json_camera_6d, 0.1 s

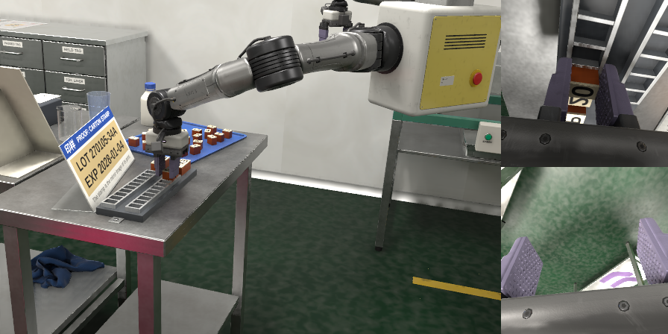R 305 -458 2068, -5 94 35, 86 -14 50, 94. L -209 9 1441, -5 94 35, -96 -14 25, 26. Base. Camera 572, 5 -94 -35
{"right": {"position": [0.305, -0.458, 2.068], "rotation": [-0.512, -0.321, 0.796, 0.857, -0.139, 0.496], "gripper": 0.094}, "left": {"position": [-0.209, 0.009, 1.441], "rotation": [-0.284, 0.323, -0.903, -0.958, -0.145, 0.249], "gripper": 0.026}, "base": [0.000, 0.000, 0.000]}

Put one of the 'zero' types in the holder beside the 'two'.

{"right": {"position": [0.305, -0.458, 2.068], "rotation": [-0.512, -0.321, 0.796, 0.857, -0.139, 0.496], "gripper": 0.094}, "left": {"position": [-0.210, 0.016, 1.445], "rotation": [-0.283, 0.322, -0.903, -0.958, -0.146, 0.248], "gripper": 0.023}, "base": [0.000, 0.000, 0.000]}
